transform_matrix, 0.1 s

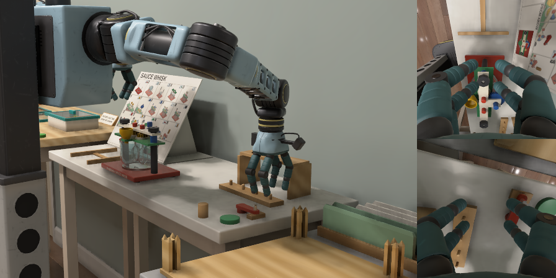R 342 -438 60, 0 0 -100, -100 -5 0, 53, tips 18 -35 131, 19 35 131, -19 35 131, -19 -34 131. L 404 234 220, -1 0 -100, 98 -20 -1, 22, tips 19 19 131, 19 -19 131, -19 -19 131, -19 19 131. Base. Camera -746 -1331 430, 69 70 -18, 71 -70 0
right matrix: 0.050 -0.999 -0.003 0.342 -0.999 -0.050 0.003 -0.438 -0.003 0.003 -1.000 0.060; gripper: 0.053; thumb: 0.018 -0.035 0.131; index: 0.019 0.035 0.131; middle: -0.019 0.035 0.131; ring: -0.019 -0.034 0.131
left matrix: 0.204 0.979 -0.007 0.404 0.979 -0.204 0.002 0.234 0.000 -0.007 -1.000 0.220; gripper: 0.022; thumb: 0.019 0.019 0.131; index: 0.019 -0.019 0.131; middle: -0.019 -0.019 0.131; ring: -0.019 0.019 0.131
base: 0.000 0.000 0.000

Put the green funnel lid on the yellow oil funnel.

right matrix: 0.050 -0.999 0.002 0.339 -0.999 -0.050 0.001 -0.438 -0.001 -0.002 -1.000 0.062; gripper: 0.054
left matrix: 0.204 0.979 -0.003 0.400 0.979 -0.204 0.001 0.235 0.000 -0.003 -1.000 0.221; thumb: 0.018 0.020 0.131; ring: -0.019 0.018 0.131
base: -0.034 0.007 0.002
